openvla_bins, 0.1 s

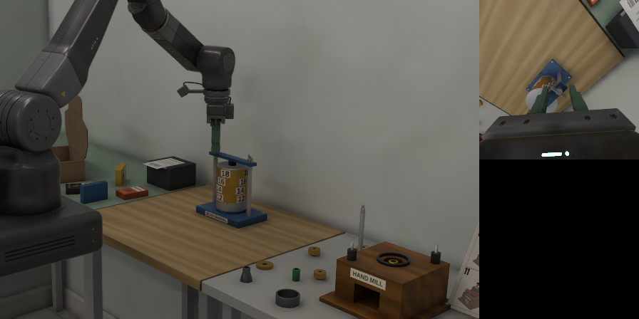R -62 -34 2035, -3 97 25, -1 -25 97, 40. Base. Camera 658, 3 -97 -25

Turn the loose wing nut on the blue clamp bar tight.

128 128 128 128 128 128 0 128 128 128
